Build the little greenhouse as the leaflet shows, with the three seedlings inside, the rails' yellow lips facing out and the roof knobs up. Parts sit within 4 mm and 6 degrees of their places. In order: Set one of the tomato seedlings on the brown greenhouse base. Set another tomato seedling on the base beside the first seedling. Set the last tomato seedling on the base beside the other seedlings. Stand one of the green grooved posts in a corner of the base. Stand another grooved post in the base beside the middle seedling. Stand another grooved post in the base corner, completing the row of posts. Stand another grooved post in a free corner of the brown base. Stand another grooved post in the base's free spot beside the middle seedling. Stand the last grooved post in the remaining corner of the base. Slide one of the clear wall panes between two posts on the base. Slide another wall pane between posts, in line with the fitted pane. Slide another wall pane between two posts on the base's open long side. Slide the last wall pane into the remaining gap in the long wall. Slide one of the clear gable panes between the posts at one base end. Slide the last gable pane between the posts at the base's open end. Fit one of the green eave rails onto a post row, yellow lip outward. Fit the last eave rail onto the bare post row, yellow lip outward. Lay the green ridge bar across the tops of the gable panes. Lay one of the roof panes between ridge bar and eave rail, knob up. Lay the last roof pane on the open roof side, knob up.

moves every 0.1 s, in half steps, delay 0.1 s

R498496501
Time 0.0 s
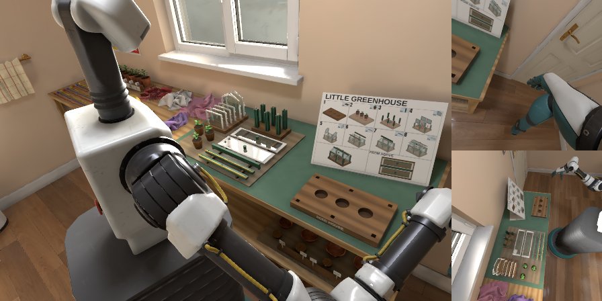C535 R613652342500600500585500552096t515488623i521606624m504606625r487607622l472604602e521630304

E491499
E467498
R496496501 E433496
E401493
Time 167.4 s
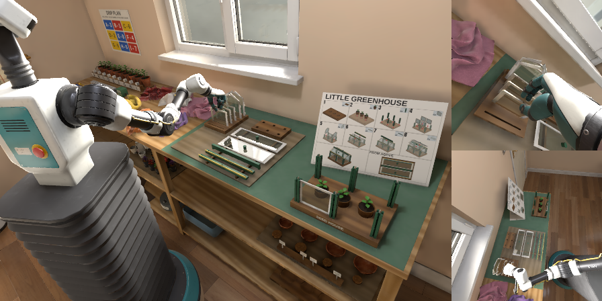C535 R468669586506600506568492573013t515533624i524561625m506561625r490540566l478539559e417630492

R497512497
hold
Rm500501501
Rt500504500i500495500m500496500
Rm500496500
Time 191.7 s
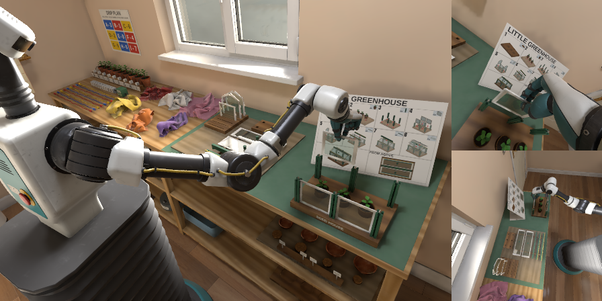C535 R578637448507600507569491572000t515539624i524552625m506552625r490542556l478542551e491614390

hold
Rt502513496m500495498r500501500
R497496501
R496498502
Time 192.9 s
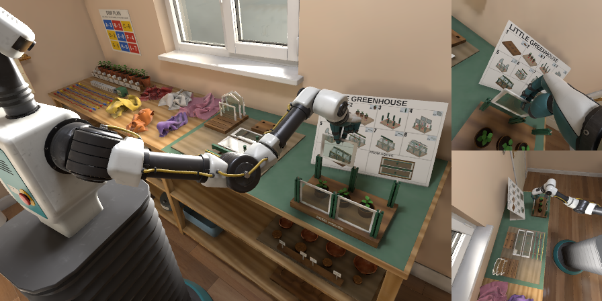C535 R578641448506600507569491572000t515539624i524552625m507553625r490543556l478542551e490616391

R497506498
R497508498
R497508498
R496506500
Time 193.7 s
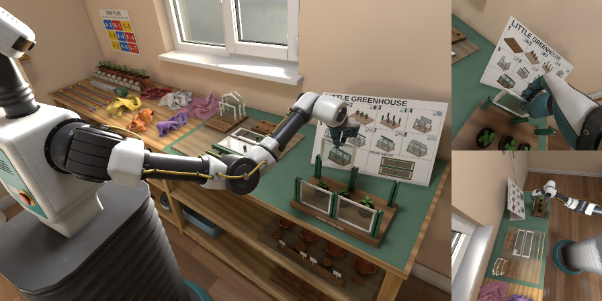C535 R578644448506600507569491572000t515539624i524552625m507553625r490543556l478542551e490617390

R498526499
R497540498
R496544500
R496548500
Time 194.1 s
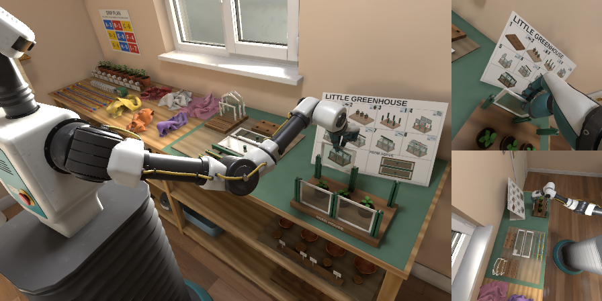C535 R578649448506600507569491572000t515539624i524552625m507553625r490543556l478542551e489618390

R496546500
R496542500
R497534498
R497526498
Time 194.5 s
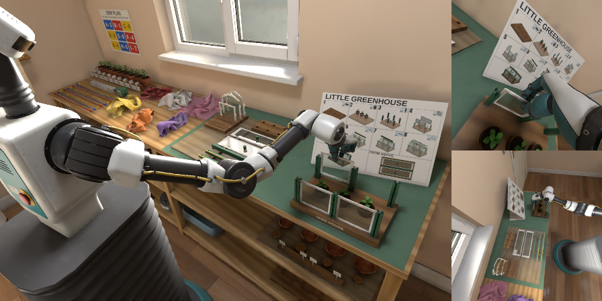C535 R578661448506600507569491572000t515539624i524552625m507553625r490543556l478542551e487621391

R496520500
R497512501
R496506500
hold
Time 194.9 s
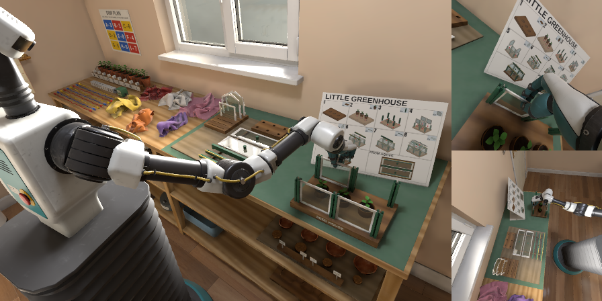C535 R578666448506600507569491572000t515539624i524552625m507553625r490543556l478542551e487621392

hold
Rt502512495i498494498m499493497
hold
Rt501509496i499495498m499495497
Rt500503499i500498499m500498499
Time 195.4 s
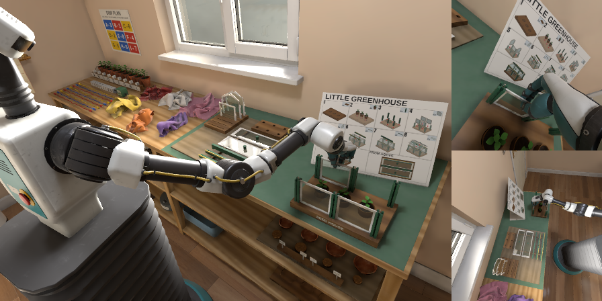C535 R578666448506600507569491572000t515538623i524552625m506552625r490543556l478542551e487621392

Rt500499500i500501500m501501500
Rt500497500i500504500m501504500
Rt500496500i500506500m500506500
Rt500494500i500509500m500508500r500499502l500498503
R498496499t500497500i500506500r500498506l500499503
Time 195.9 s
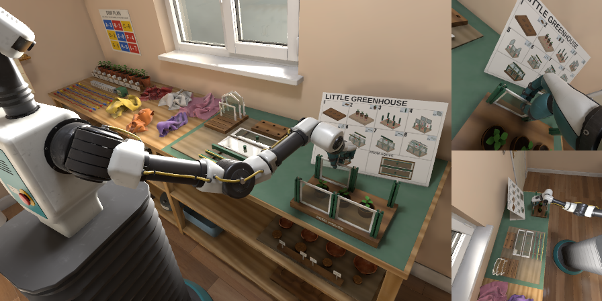C535 R578666448506600507569491572008t515535624i524557625m507557625r490543556l478542551e487621392

Rm500503500r500499504l501498505
R496490500i500499500m499500500r500499507l501498507
R496468500t501505499i499497499m499497499r500499504l501499504
R495446504501502498500t500499501i500501500m500501500r500499504l500500503
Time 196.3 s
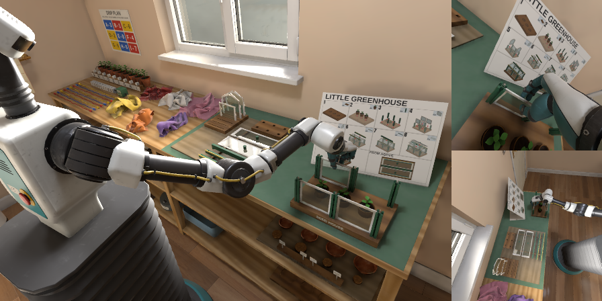C535 R578666448506600507569491572014t515533624i524561625m506561625r490541563l479539558e487621391

R483440527504512493500t500502500i500499500m500499500r500500501
R471450552510520487500t501505498i500498499m500497499r500501498l500500498
R463462569514524485500t501509498i499496499m500495499r500500497l501500497
R466468568514524485500t500497501i500502501m500501501r500500501l501500501
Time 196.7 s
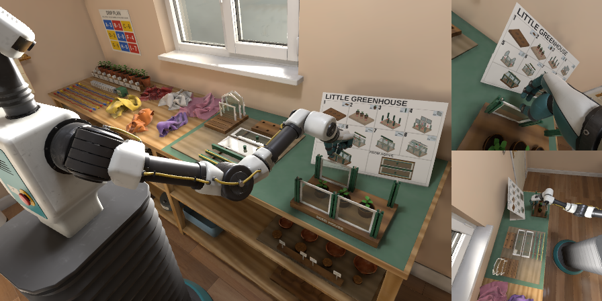C535 R575655456513599511575483564007t516537623i524558624m506559624r490541564l478539558e482626394

R470474557510520487500l500500502
R477480542506514490500l500500502
R486488522504508493500
hold
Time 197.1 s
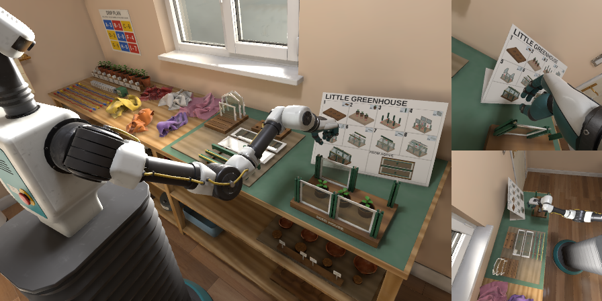C535 R570651467523596514580473553012t515533624i524561626m506560625r490540566l479539559e477629399

R498496499
hold
hold
B503505504
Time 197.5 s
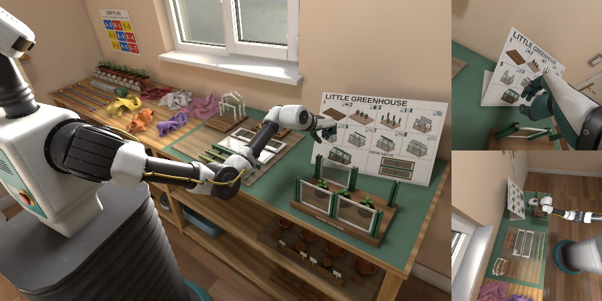C535 R570651468524596515581472552013t515533624i524561626m506561625r490541566l479539559e477630400

B509514510
B515523517
B520533524
B525541530
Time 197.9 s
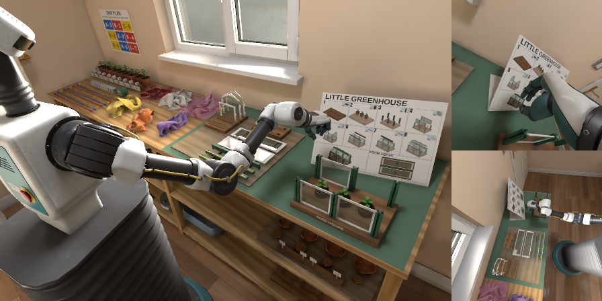C535 R563650482523596516579472555013t515533624i524561626m506561625r490541566l479539559e471630415

B529548535
B531551537
B533554540
B534556542
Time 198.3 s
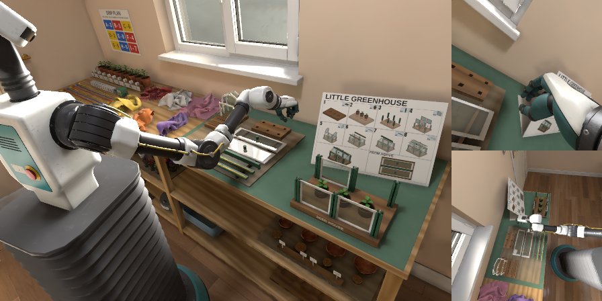C535 R539651524521596518572472563013t515533624i524561626m506561625r490541566l479539559e455630447

B533555541
B531552538
B529550536
B525543532
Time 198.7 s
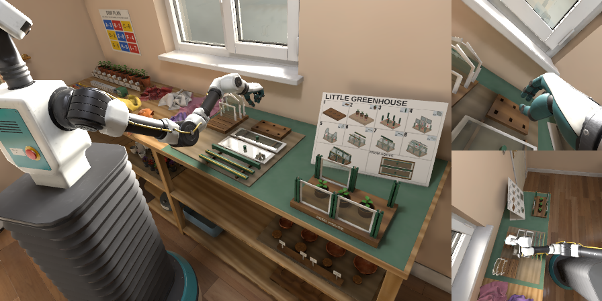C535 R508651566519596521564472572013t515533624i524561626m506561625r490541566l479539559e434630479

B521534526
B517526520
B511517513
B504507505
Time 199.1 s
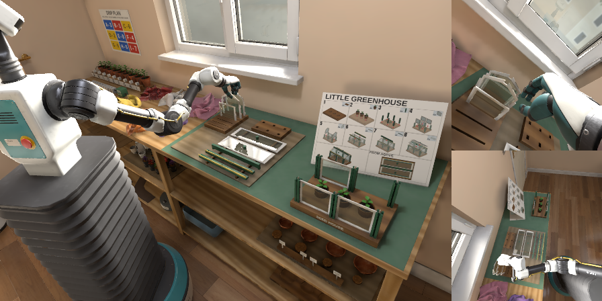C535 R487651590518596522558472576013t515533624i524561626m506561625r490541566l479539559e422630495

hold
hold
hold
hold
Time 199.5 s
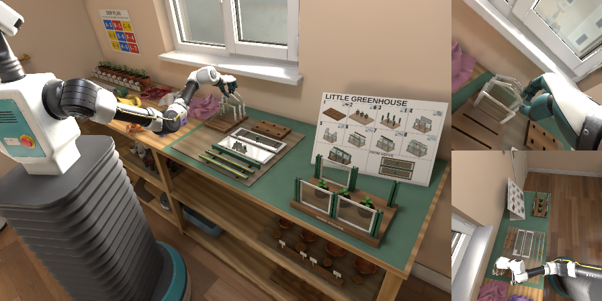C535 R487651590517596522558472576013t515533624i524561626m506561625r490541566l479539559e422630495

hold
hold
hold
hold
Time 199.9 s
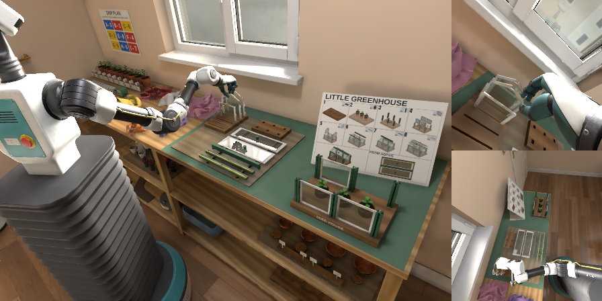C535 R486651591517596522558472576013t515533624i524561626m506561625r490541566l479539559e421630495

hold
hold
R483502517502506499500
R468510534505514496500
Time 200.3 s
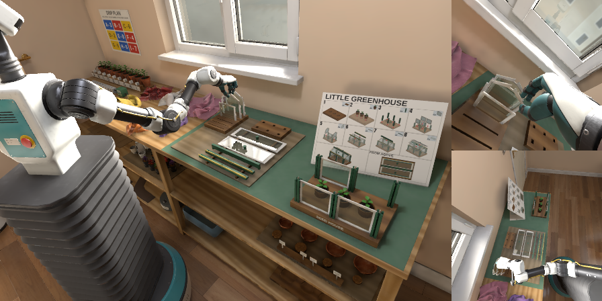C535 R486651591518596522559472576013t515533624i524561626m506561625r490541566l479539559e420630497

R463528537505514496500
R471544528503510497500
R483550514502506499500
R493540503
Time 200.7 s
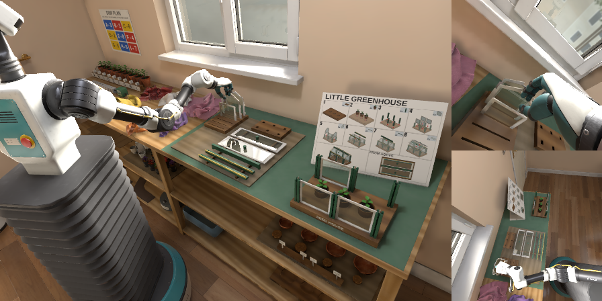C535 R480658598521595523564469570013t515533624i524561626m506561625r490541566l479539559e413630501

R499522498
R497506497502500499500
R497496497
hold
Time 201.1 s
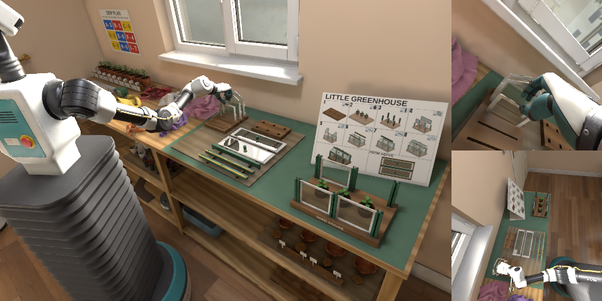C535 R480663598522595523565468569013t515533624i524561626m506561625r490541566l479539559e412631501

R499498498
R499512498
R497528497
R495532497
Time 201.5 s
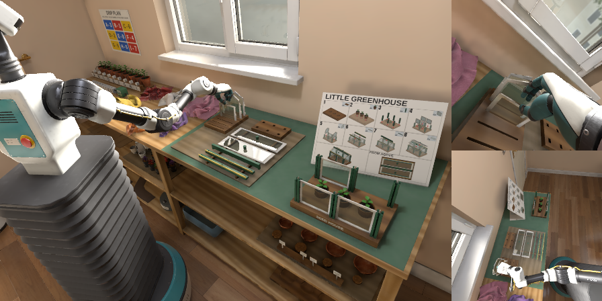C535 R480665598522595523565468569013t515533624i524561626m506560625r490541566l479539559e412631501

R495532497
R497514500
R497502500m500501500
hold
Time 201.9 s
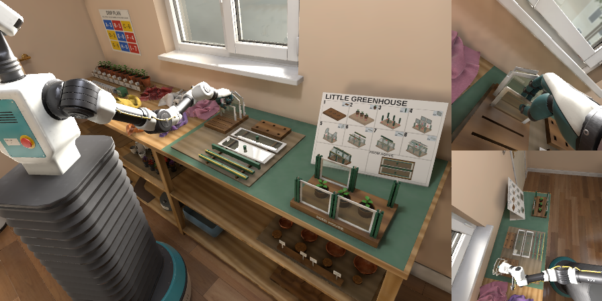C535 R479670598522595524565468569013t515533624i524561626m506560625r490541566l479539559e411631501

Rm501502500
hold
Rt500505500i500494500m500496500
hold
Ri500494499m500496500
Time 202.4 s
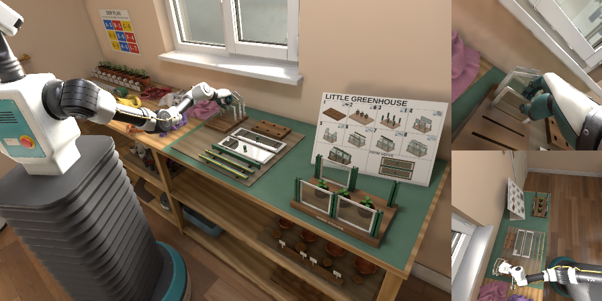C535 R479671598522595523565468569006t515536624i524557626m506557625r490541566l479539559e411631501

Rt500504500i500494499m500495500
R497494497t500504500i500495500m500495500
Rt499500500i499500500m500498500
Rt500506498i499498499m500499499
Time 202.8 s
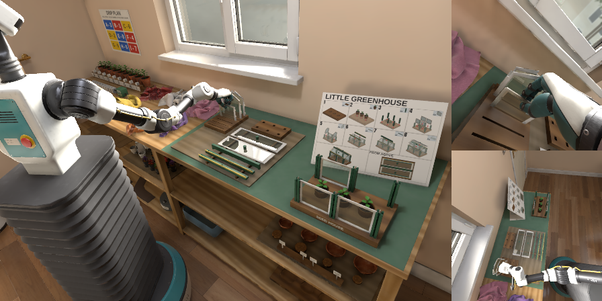C535 R479670598522595523565468569002t515537625i524553626m506553626r490541566l479539559e411631501

Rt501512495i499496497m499497497r500500497l500500498
Rt502515494i499494497m499495496l501500497
Rt501513495r500500497
Ri498493498m500494498r500500497l501501497
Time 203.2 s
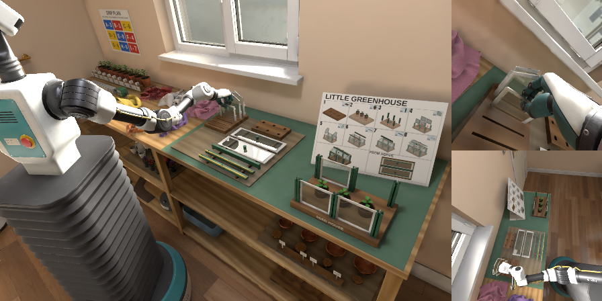C535 R479671598522595523565468569000t515540624i524553625m506554624r490540563l479539557e411631501

hold
Rm500494497r500500497l500500498
Rr500500497l500500498
hold
R499494498498500501500r500501498l500501498
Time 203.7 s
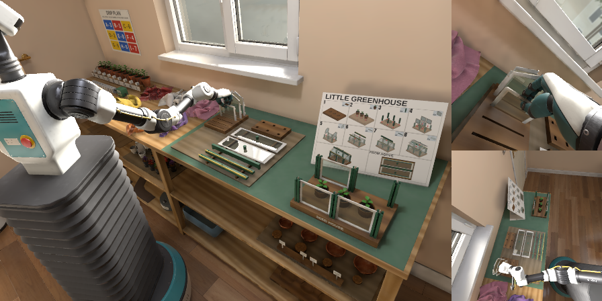C535 R479671598522595523565468569000t515540624i523553625m507553625r490540559l479540554e411631501

R499490498495500504500
R500488500494502505500
R500486500494502505500r499501499l500501499
R497486500492500506500
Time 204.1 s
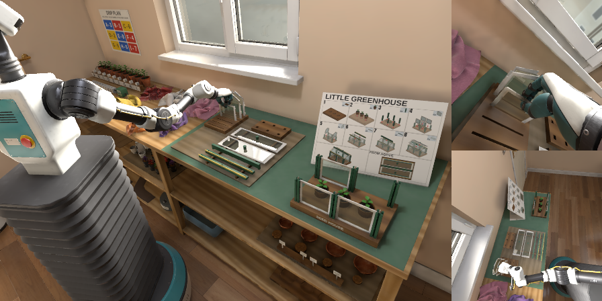C535 R480670598520596520566472570000t515540624i523553625m507553625r490541558l479541552e412629503

R497484500493500508500
R500484500493500508500r500501499
R500486500492500506500
R500482500492500506500
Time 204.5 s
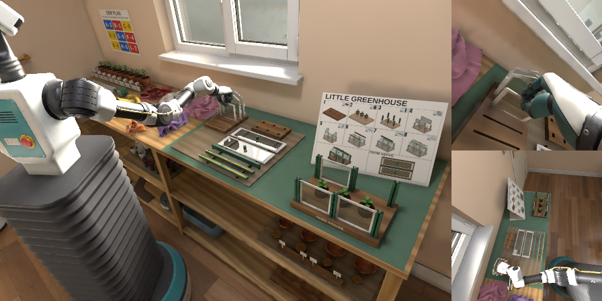C535 R479668598514598515567479571000t515539624i523553625m507553624r490542557l478542551e413626506

R501480502492500506500
R503476500491500508500
R503472503490500510500m499497499
R504458502493500508500
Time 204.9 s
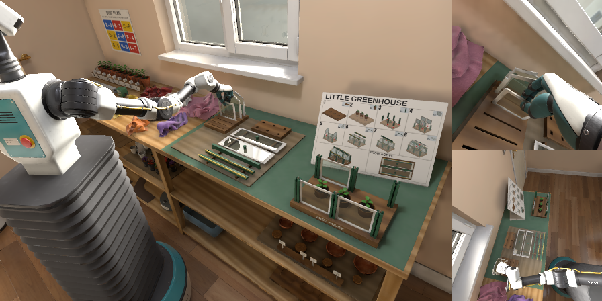C535 R479666598508599508568489572000t515538624i523552625m506551624r490543556l478542551e414618510

R504440499495498504500
R509424492498496501500
R515412480500494500500
R526408466502488499500
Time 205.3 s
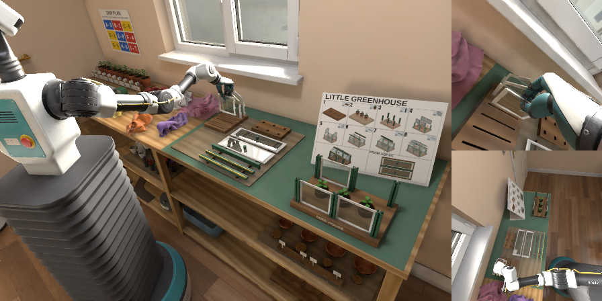C535 R481654597505600506567492574000t515539624i523552625m506552625r490543556l478542551e418616510

R539414453502482499500
R549426443502478499500
R553440439502478499500
R550452444502480499500
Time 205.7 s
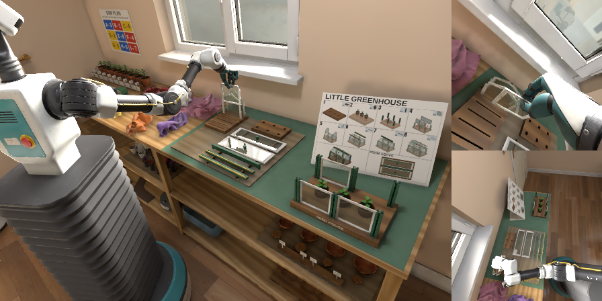C535 R489639589506600508559491580000t515539624i523552625m506552625r490543556l478542551e425615505

R539460456502482499500
R525472470500488500500
R509484485
hold
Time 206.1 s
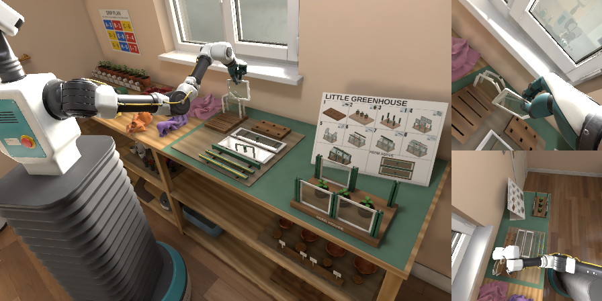C535 R498631580505599509548490587000t515539624i523552625m506552625r490543556l478542551e435612498

hold
hold
B500499499
B498496498
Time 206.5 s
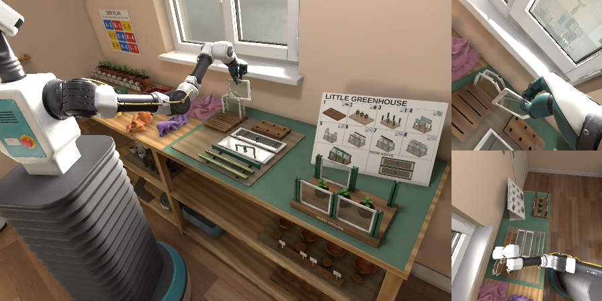C535 R498631580505599509548490587000t515539624i523552625m506552625r490543556l478542551e435612497

B495493496
B493489494
B491484491
B489480489
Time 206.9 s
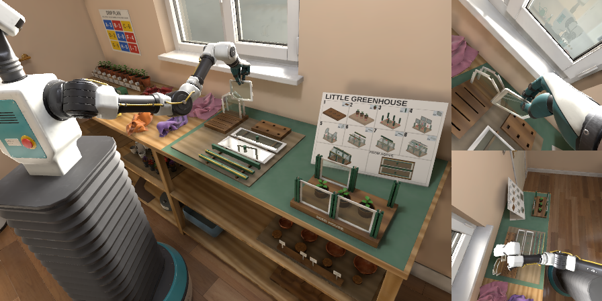C535 R503631574505599509549490587000t515539624i523552625m506552625r490543556l478542551e440612491

B487477487
B485474485
B483472483
B481469481
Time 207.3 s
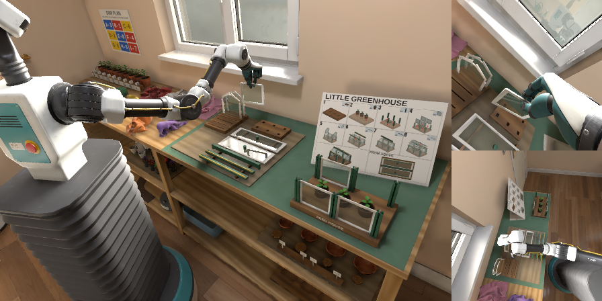C535 R518631559505599508553490584000t515539624i523552625m506552625r490543556l478542551e451612478

B479466480
B478465479
B477463478
B477461478
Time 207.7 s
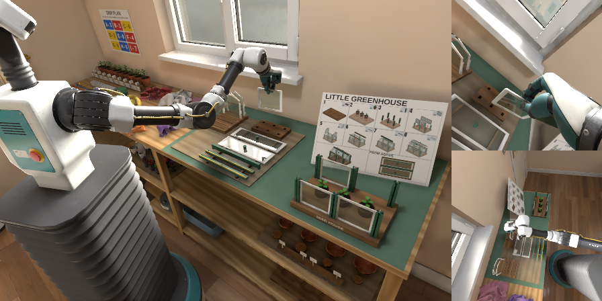C535 R534631538506599508557490581000t515539624i523552625m506552625r490543556l478542551e462612463

B477460477
B476460476
B476461476
B476461477
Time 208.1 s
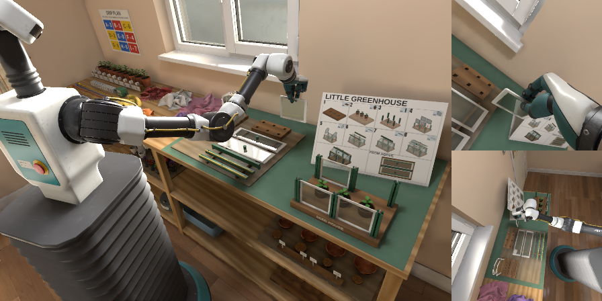C535 R557631507506599508563490577000t515539624i523552625m506552625r490543556l478542551e481612435

B476461477
B478463478
B479465479
B480466480
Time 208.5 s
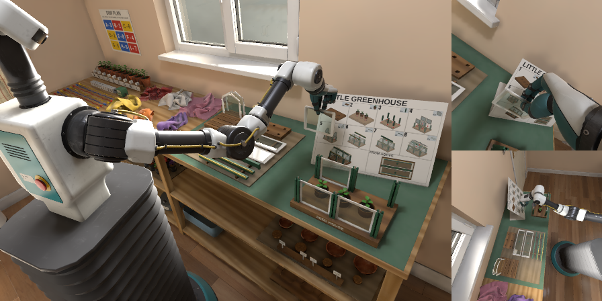C535 R575631477507599507569490572000t515539624i523552625m506552625r490543556l478542551e493612412

B481468482
B483471483
B484474485
B486477487
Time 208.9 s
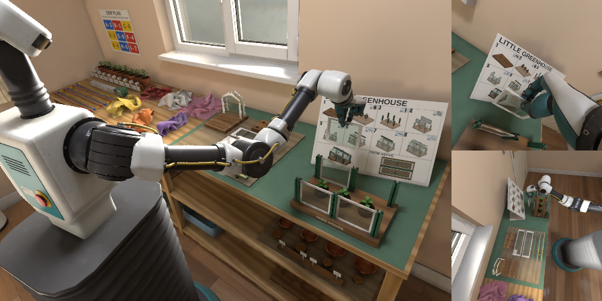C535 R587631454507599507572490568000t515539624i523552625m506552625r490543556l478542551e502612394

B489481489
B491484490
B493487493
B495492496
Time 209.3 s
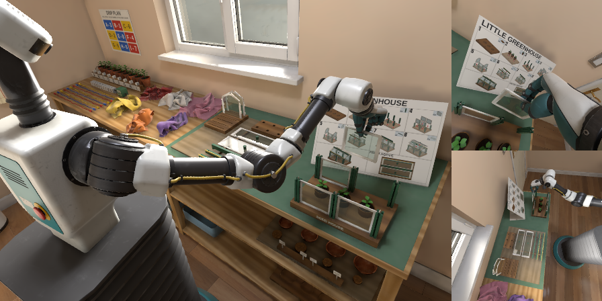C535 R593631440508599507574490566000t515539624i523552625m506552625r490543556l478542551e506612385

B497496498
hold
hold
hold
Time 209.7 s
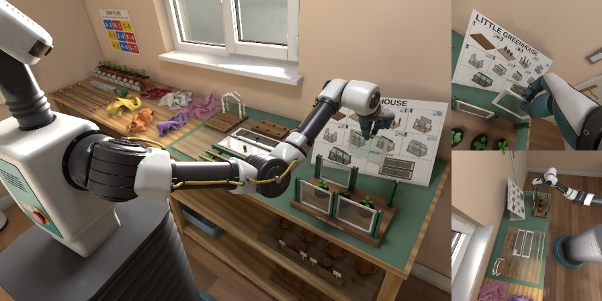C535 R595631436508599507575490565000t515539624i523552625m506552625r490543556l478542551e507612382

hold
hold
hold
hold
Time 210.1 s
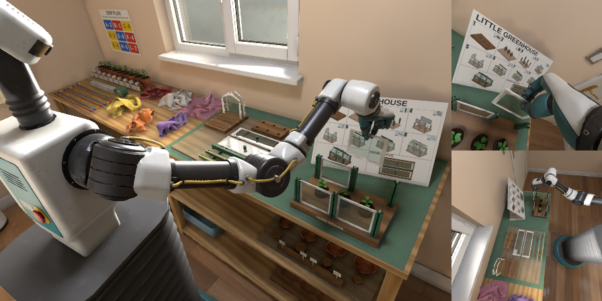C535 R595631436508599507575490565000t515539624i523552625m506552625r490543556l478542551e507612381

R498498496
R508508479501494498500
R522520459502488497500
R527524451504486498500
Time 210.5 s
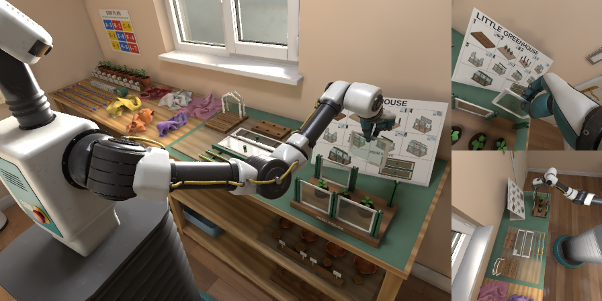C535 R597632434508599507573489568000t515539624i523552625m506552625r490543556l478542551e508612380

R522522455504488498500
R511510474
R501502491501498498500
hold
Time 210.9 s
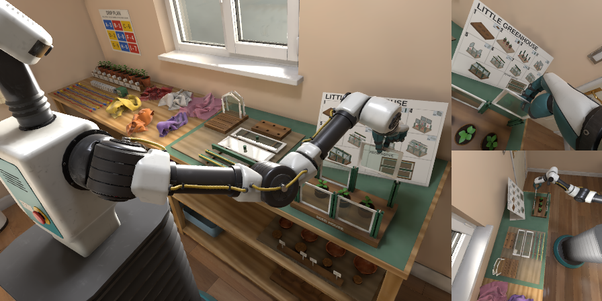C535 R601637427509599510568487572000t515539624i523552625m506552625r490543556l478542551e510611373

hold
hold
R497498498
R497500498
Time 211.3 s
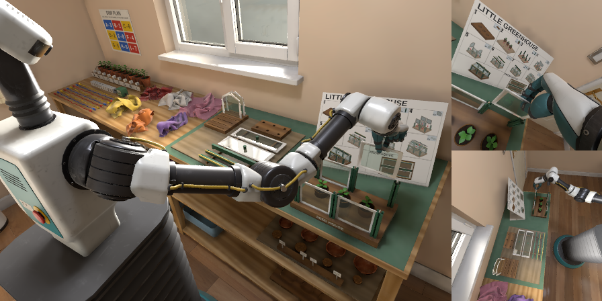C535 R601637427509599510568487572000t515539624i523552625m506552625r490543556l478542551e510611373

R496502500500498500500
R496504500
R496504500
R497506498
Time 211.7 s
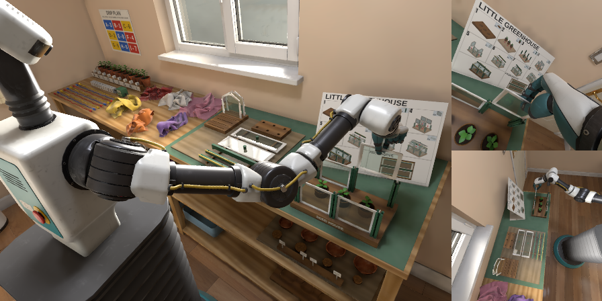C535 R601639427509599510567487573000t515539624i523552625m506552625r490543556l478542551e510612373

R497506498
R496506500
R496506500
R496506500
